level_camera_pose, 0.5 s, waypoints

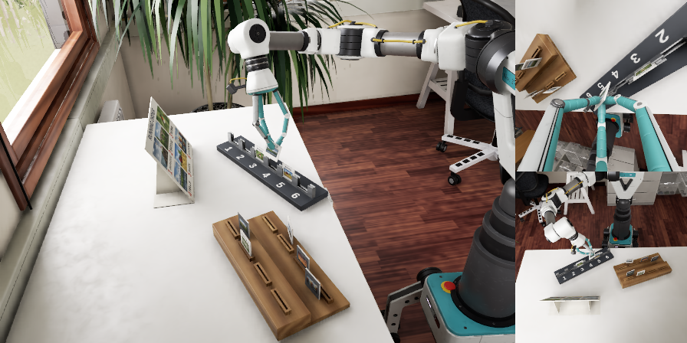R 13 619 1005, 16 92 -37, 60 20 78, 0, tips 0 -7 199, 4 4 199, -4 4 199. Camera 744, -3 57 82, 100 5 0
R503655501516592463560520578000t500500500i500500500m500500500

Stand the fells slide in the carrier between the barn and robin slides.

R504659508524591466580501560006t499514495i484489492m512491494
